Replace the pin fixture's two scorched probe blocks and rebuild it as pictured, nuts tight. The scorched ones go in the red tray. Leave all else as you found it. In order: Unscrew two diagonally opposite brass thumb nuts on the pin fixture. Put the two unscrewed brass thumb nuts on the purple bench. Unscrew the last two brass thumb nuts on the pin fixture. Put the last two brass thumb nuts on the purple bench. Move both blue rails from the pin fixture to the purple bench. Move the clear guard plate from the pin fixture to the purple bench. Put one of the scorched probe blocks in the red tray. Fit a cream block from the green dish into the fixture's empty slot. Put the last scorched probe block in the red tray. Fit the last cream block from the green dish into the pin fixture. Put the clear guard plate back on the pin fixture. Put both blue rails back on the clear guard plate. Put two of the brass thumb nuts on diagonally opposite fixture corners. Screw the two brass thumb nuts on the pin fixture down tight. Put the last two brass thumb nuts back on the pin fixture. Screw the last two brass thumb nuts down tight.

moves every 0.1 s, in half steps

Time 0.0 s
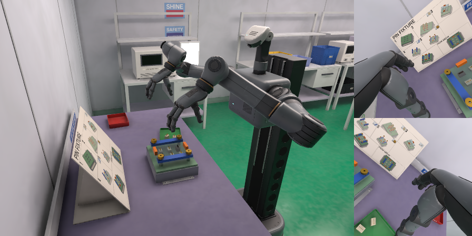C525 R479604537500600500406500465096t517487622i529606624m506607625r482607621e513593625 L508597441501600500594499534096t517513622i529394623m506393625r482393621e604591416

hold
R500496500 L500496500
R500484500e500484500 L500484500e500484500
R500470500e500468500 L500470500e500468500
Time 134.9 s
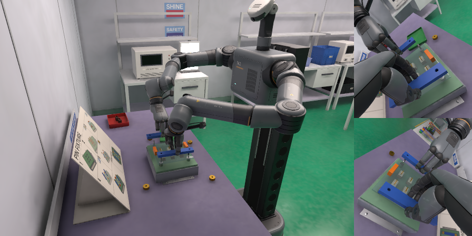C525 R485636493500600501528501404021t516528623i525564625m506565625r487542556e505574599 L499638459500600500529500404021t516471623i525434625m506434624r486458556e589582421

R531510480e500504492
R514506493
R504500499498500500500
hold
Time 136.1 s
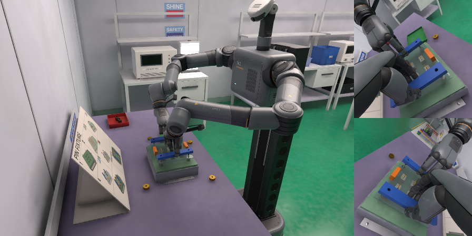C525 R488640492503600497526497403021t516528623i525564625m506565625r487542556e505577599 L499641460502600501530501404021t516471623i525434625m506434624r486458556e588584422

R502516500 L500514500
R500518500 L500516502
R500518500 L502516502
R500514500 L502512500
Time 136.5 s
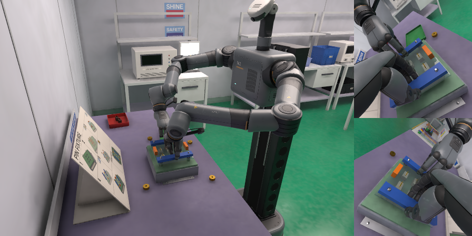C525 R488644492503600498526497403021t516528623i525564625m506565625r487542556e506579598 L499645460502600501530501404021t516471623i525434625m506434624r486458556e588585423

R502508500 L500508500
L500502500
R500502500
hold
Rt503515496i499491497m500494497r500501500 Lt502487497i499507498m500507498
R500500500t501505499i500497499m500498499r500501500 L500498500t501496499i500502499m500502499
R500498500t500499500i500501500m500501500r500499500 Lt500501500i500499500m500499500
Rt500499500i500501500m500501500r500499500 L500498500t500501500
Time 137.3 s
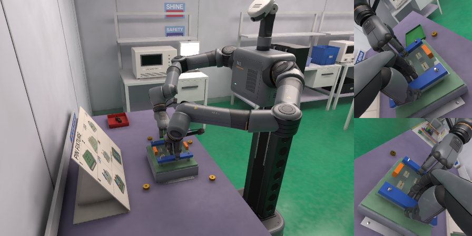C525 R489644492503600498526497403023t516526623i525565625m506566624r486543556e506579598 L499645460502600501530501404023t516473623i525434625m506433624r486458556e588586423

Rt500498500i500502500m500502500 Lt500501500i500498500m500498500
Rt500498500i500502500m500502500 Lt500502500i500498500m500498500
Rt500495500i501507500m500505500r500500502 Lt500504500i500496500m500496500
Rr500499505
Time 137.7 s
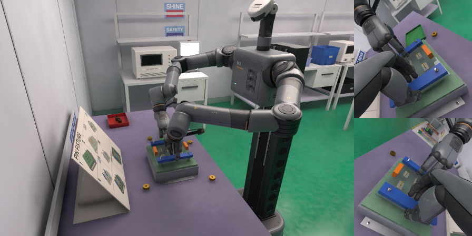C525 R489644492503600497526497403031t516523623i526570625m506570625r487542557e506579598 L499645460502600501530501404030t516476623i526430625m506430624r486458556e588585423

R500496500t501499500i500503500m500502500r500498506 L500496500t500502500m500498500r500501504
R502480502500498500500t501500500m500501500r500498506 L497482497500496500500r500501505
R506462508500496500500r500500505 L488468491500490500500r500500506
R522448521500492500500r500500504 L471460475500474500500t501501500r500501506
